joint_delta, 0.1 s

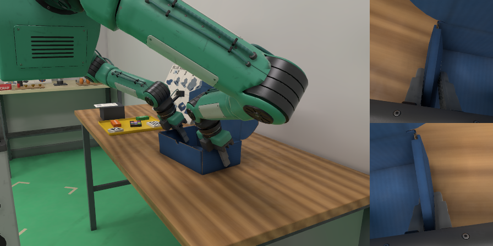R joints 52 36 -92 107 26 -71 82, 528 -127 25, 44 1 -90, 3 -100 0, 9. L joints 48 35 -88 109 18 -76 85, 528 112 42, 52 1 -85, 3 -100 1, 21. Torso joints 756. Base. Camera -101 -846 392, 54 81 -25, 83 -55 0

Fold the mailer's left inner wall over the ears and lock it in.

R496500496496486504505497 L487488491460498517496490 T497 B500500500
